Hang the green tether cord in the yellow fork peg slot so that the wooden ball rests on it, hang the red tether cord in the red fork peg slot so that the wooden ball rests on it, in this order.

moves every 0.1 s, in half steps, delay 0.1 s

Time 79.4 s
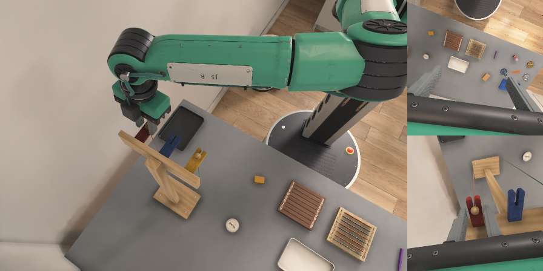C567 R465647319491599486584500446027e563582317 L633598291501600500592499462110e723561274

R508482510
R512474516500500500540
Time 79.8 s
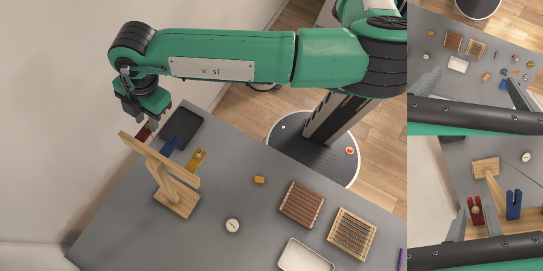C567 R466644320491598485584500446041e564580317 L633598291501600500592499462110e723561274

R525452538e518468511
R530448543
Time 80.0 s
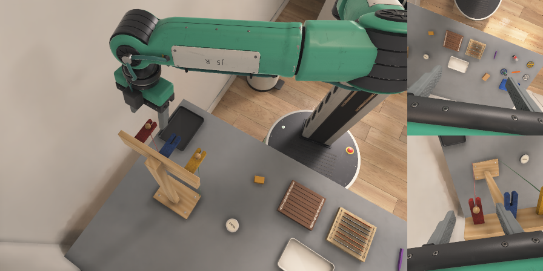C567 R468640323491598485584500446069e565577318 L633598291501600500592499462110e723561274

R531450546
R528454543
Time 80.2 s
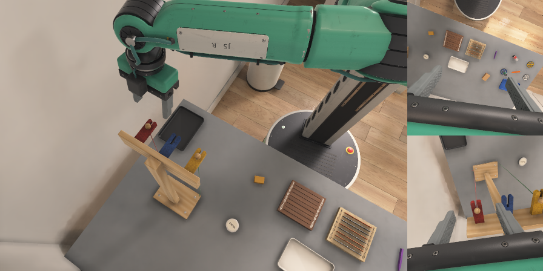C567 R471635328491598485584500446069e568573319 L633598291501600500592499462110e723561274

R524460535
R519470528
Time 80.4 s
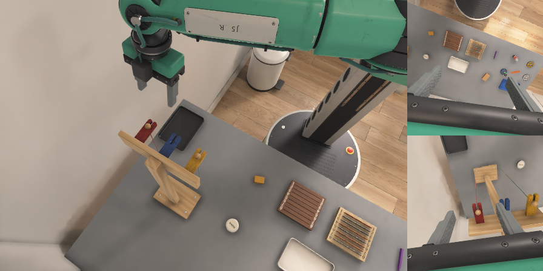C567 R474630332490598485584500446069e570570321 L633598291501600500592499462110e723561274

R514480518
R508488510
